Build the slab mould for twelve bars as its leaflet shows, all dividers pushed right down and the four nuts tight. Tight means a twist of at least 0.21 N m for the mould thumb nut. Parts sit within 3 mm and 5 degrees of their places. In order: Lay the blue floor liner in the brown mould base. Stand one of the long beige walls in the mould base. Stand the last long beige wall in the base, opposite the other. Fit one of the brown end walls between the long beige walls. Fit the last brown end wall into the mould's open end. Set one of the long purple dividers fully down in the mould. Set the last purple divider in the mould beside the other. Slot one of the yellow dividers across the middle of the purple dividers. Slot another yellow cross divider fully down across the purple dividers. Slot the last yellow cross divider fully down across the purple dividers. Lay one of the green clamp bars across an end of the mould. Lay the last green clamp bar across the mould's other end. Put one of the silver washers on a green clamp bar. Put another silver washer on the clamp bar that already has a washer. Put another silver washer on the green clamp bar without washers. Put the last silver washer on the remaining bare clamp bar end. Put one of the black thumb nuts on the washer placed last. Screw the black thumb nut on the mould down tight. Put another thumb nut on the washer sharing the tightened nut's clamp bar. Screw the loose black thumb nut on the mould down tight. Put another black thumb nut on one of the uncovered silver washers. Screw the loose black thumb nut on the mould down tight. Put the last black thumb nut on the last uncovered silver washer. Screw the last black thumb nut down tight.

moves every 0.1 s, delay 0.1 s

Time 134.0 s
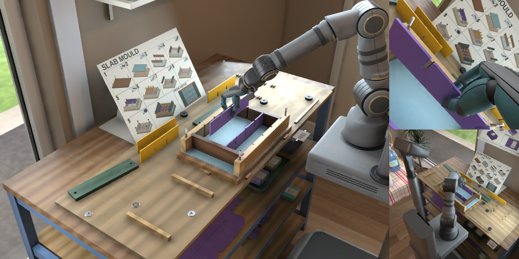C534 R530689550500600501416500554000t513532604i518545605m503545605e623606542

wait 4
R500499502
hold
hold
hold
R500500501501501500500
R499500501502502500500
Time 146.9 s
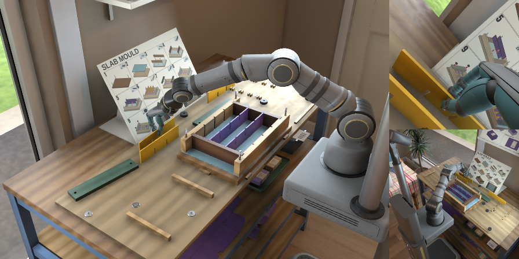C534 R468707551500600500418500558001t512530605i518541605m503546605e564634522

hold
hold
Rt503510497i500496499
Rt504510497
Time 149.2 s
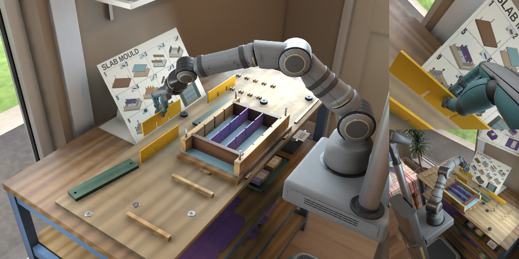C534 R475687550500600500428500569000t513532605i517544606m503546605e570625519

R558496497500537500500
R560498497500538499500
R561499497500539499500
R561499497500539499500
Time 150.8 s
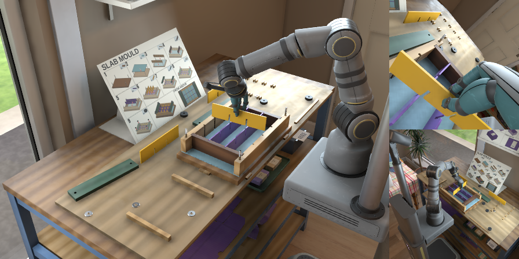C534 R537685546499600500553500585000t513532605i517544606m503546605e596607508

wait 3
R500500501
hold
hold
R500500501501504498500
R500501501502508497500
R499501501504510496500
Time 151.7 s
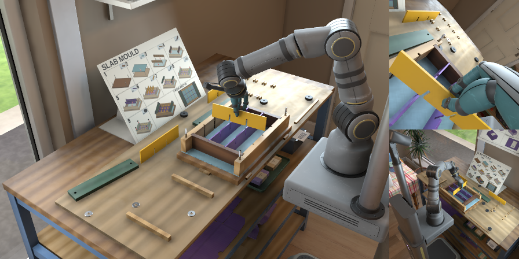C534 R537686546501600501556498583000t513532605i517544606m503546605e594608508

R499502501504510496500
R499503501503507497500
R500504501501504498500
R500505501
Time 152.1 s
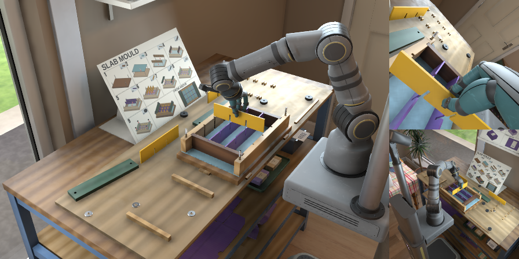C534 R536687546505600505564493577000t513532605i517544606m503546605e589610507

R500505501
R500505500
R500504501
R500503501
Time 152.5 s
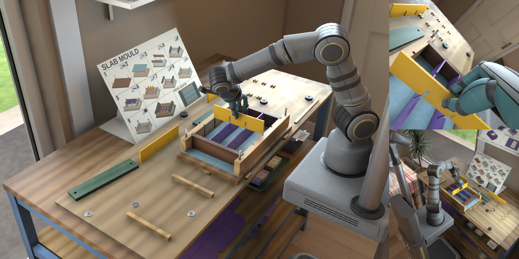C534 R536688546506600504564493577000t513532605i517544606m503546605e588610507

R499502502
R499502502
R500502501501500501500
R501503500501500502500
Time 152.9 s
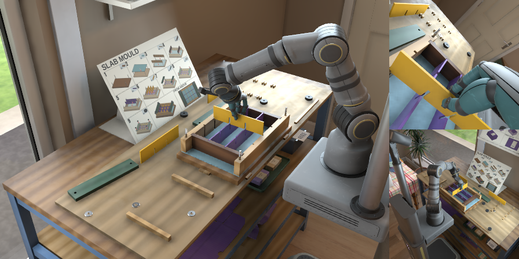C534 R536689546506600505564493577000t513532605i517544606m503546605e588611507

R501503500502500502500
hold
R501501501
hold
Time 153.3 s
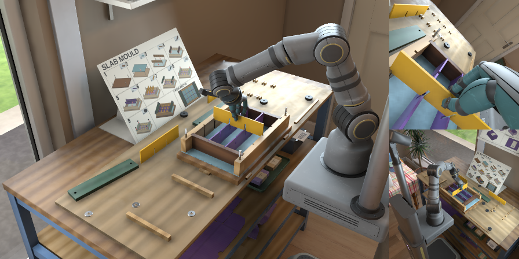C534 R536690546504600506564493577000t513532605i517544606m503546605e588611507

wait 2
R500503501
R500507501
R501511500
R501511500
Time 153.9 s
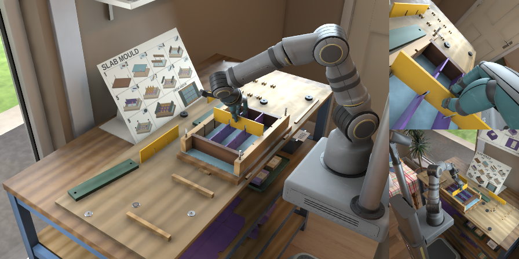C534 R536692546504600506564493576000t513532605i517544606m503546605e588611506

R500510501
R500510501
R500512501
R500514501
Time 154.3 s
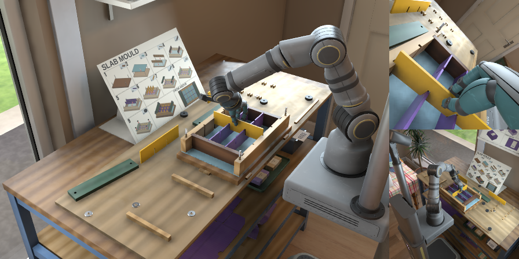C534 R536695546504600506564493577000t513532605i517544606m503546605e586612506

R501513501
R501512501
R500510501
R500507501
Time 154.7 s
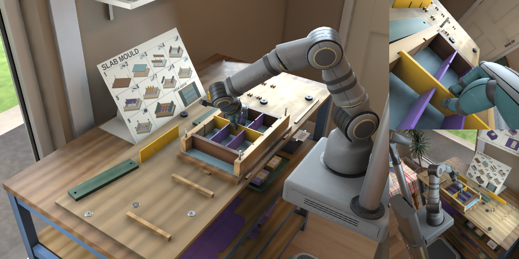C534 R537700546504600506564493576000t513532605i517544606m503546605e584613506

R500504501
hold
hold
Rt501507498i500495499
Rt500502500i500499500m500499500
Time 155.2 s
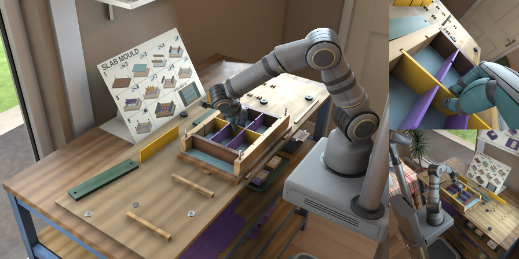C534 R536701546504600506564493576000t513532604i517544606m503546605e583613506

Rt500499500i500501500m500501500
Rt500499500m500502500
Rt500498500i500503501m500503500
Ri500504500m500503500
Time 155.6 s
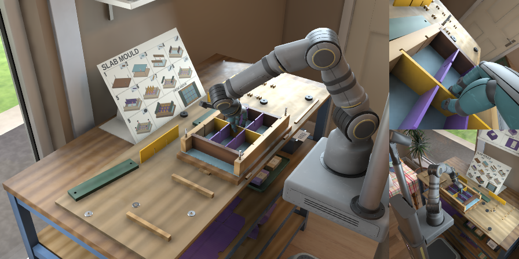C534 R536701546504600506564493576003t513530605i517544606m503547605e583613506

Rt500495499i500509500m500506500
Rt500494499i500514500
Rt500496500i500508499m500504500
hold
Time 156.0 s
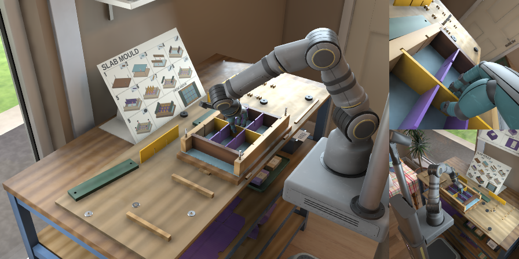C534 R536701546504600506564493577016t513525604i517555606m503553605e583613506

Ri500499499
Rt500501500
R500499501
R500495500
R500489500
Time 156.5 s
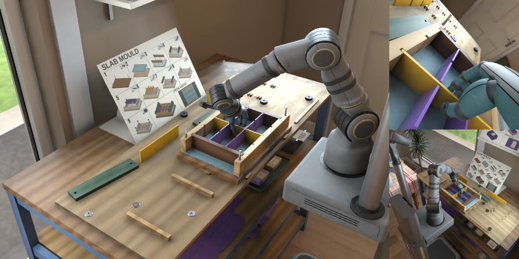C534 R536701546504600506564493576016t513525605i517554605m503553605e583613506

R500478501
R499469501
R495464501499496501500
R488465499499491501500
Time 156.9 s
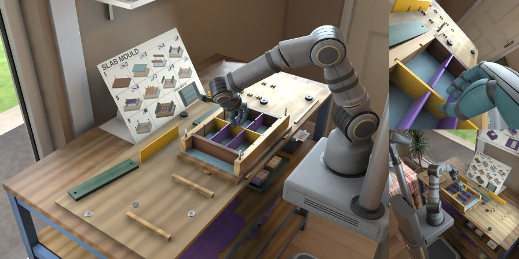C534 R536692546503600506563493577016t513525605i517554605m503553605e587611506

R477475498499482500500
R467487496499475500500
R457500495499468500500
R451507495499463501500
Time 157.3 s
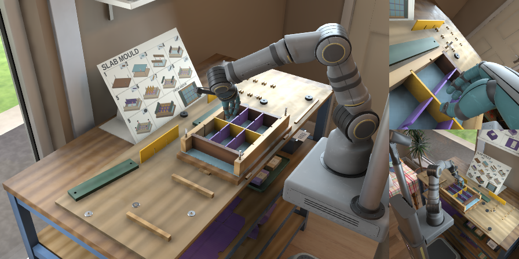C534 R526686545502600505542494591016t512525605i517554605m503553605e588611506

R447511495499460501500
R446512494498459501500
R446513494498459500500
R446513494498459500500
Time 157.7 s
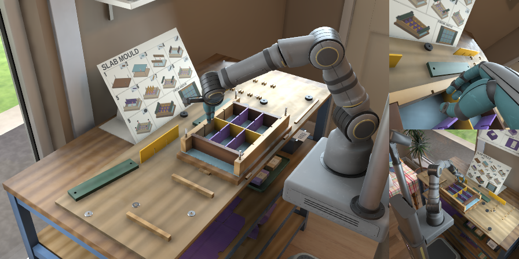C534 R508690543500600504497496600016t512525605i517554605m503553605e583613506

R445513494498459500500
R445513494498459500500
R445513494498459500500
R446513495498460501500
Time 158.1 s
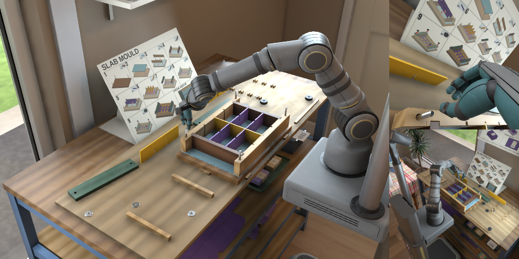C534 R492694541500600502457498590016t512525605i517554605m503553605e579616508

R450511495499463501500
R456510496499467501500
R467507497499475500500
R477505499499482500500
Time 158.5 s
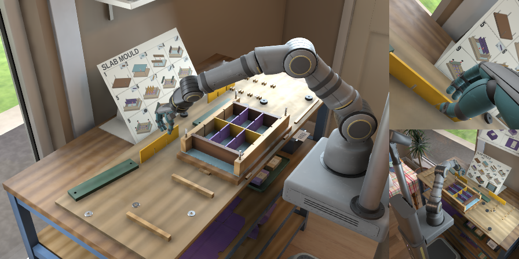C534 R474698539500600501422500563016t512525605i517554605m503553605e570624515

R488503500
hold
R499500500499499501500
hold
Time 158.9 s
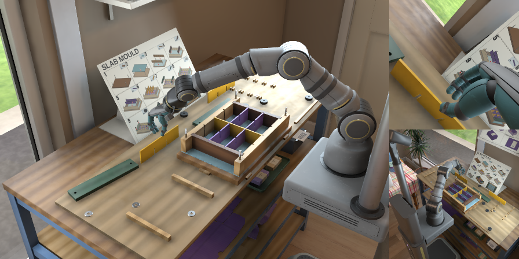C534 R471699538500600500417500556016t512525605i517554605m503553605e568626517

hold
hold
R501502501
R501505501
R502513501
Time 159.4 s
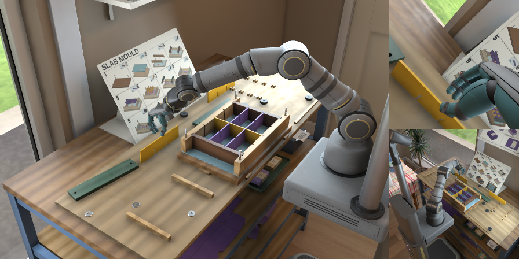C534 R471699538500600500417500556016t512525605i517554605m503553605e568626518

R501518501
R501521500
R501518500
R501511500
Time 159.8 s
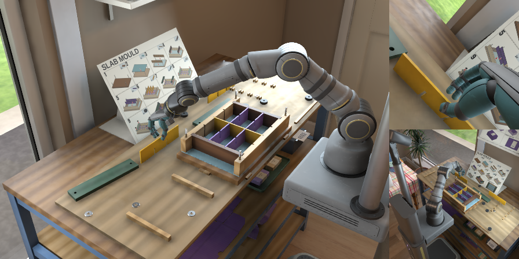C534 R471704538500600500417500556016t512525605i517554605m503553605e567628517

R501505501
hold
hold
hold
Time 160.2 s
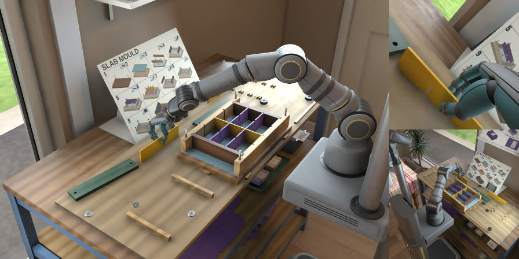C534 R472707538500600500417500556016t512525605i517554605m503553605e566629517

Rt500503500i500498500m500497500
Rt500506500i500495500m500495500
hold
Rt500505500i500495500m500495500
Rt500505500i500495500m500495500
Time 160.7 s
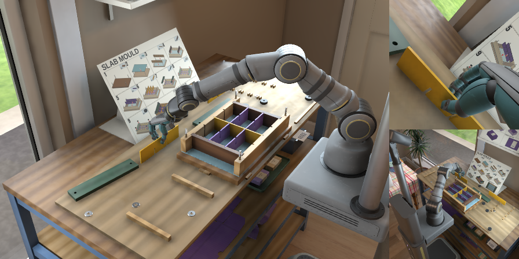C534 R472707538500600500417500556006t513531605i517549605m503548605e566629517

Rt500505500i500495500m500495500
Rt500505500i500495500m500495500
Rt500504498i500498499m500499499
Rt501508497i500496498m501498499
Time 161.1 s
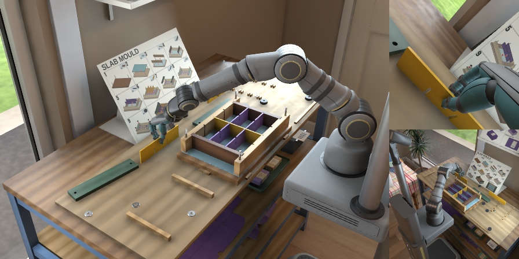C534 R472707538500600500417500556001t513532606i517546606m503545606e566629517

Rt501512495i500494497m501498498
Rt501511496
Rm500496498
hold
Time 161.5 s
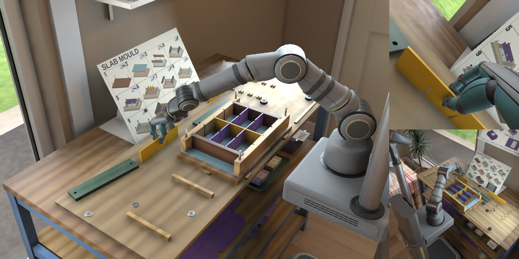C534 R472707538500600500417500556000t513534604i518546605m504546605e566629517

Rt501510497i499495498
Rt502510497
hold
hold
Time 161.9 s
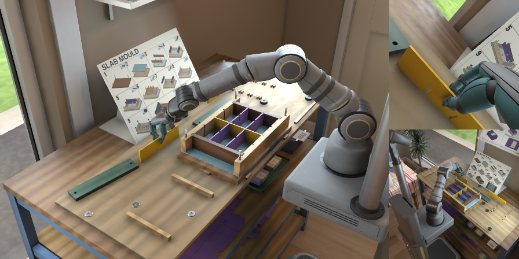C534 R472707538500600500417500556000t513534605i517546605m503545605e566629517

Ri500494498
Ri500495498
hold
hold
hold
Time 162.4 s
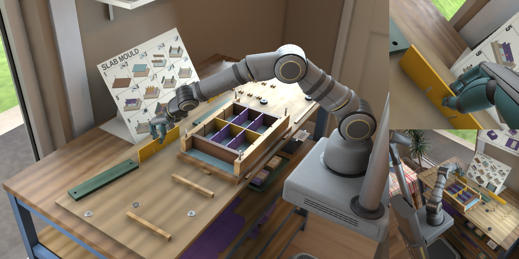C534 R472707538500600500417500556000t514534605i518547605m503545605e566629517

hold
R500497501
R500495501
R500491501
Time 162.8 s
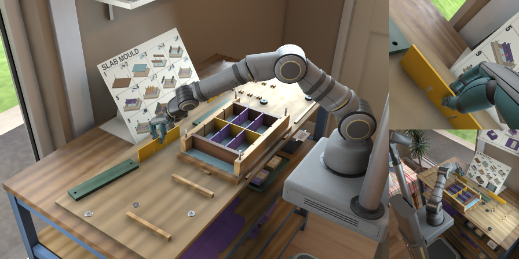C534 R471706538500600500417500556000t514534605i518547605m503545605e566629517

R501487501
R501477501
R501467501
R505459501500502500500
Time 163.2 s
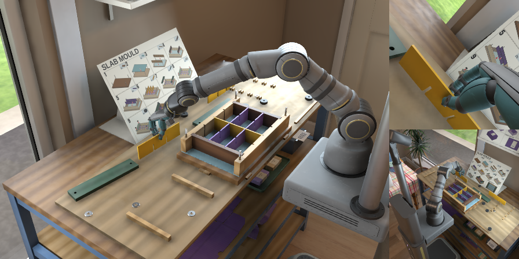C534 R471702538500600500417500556000t514534605i518547605m503545605e567627517

R512458503500506500500
R524464507500514500500
R537473511500522500500
R550483514500530499500
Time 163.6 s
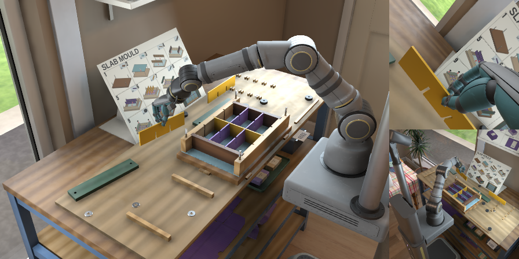C534 R478688540499600500425500566000t515534605i518547605m503545605e575620515

R559490517500535499500
R564495519500538499500
R566496520500540500500
R567497520500540499500
